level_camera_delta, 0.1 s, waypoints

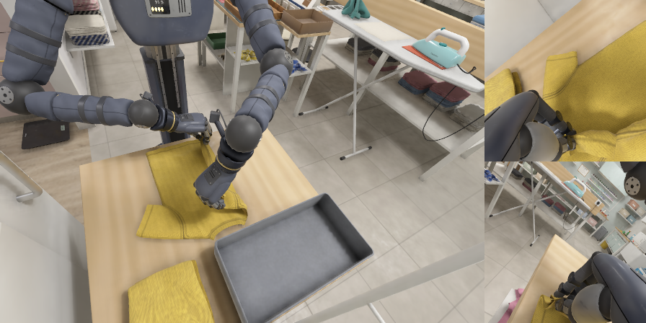R -74 551 542, 29 95 14, 85 -32 42, 0, tips 14 40 124, 21 52 126, 2 49 125, -12 47 121, -28 49 109. L -8 520 304, 24 96 15, 81 -28 51, 0, tips 14 -40 125, 21 -52 126, 3 -51 125, -12 -47 122, -28 -49 109. Base. Camera 1389, 9 77 63, 99 -12 0

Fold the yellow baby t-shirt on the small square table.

R492510496505500489501t507540476i497474487m504489494r500501500l500500500 L474536487506508490500t507456475i497526487m502512494r500499500l500500500 B500500500
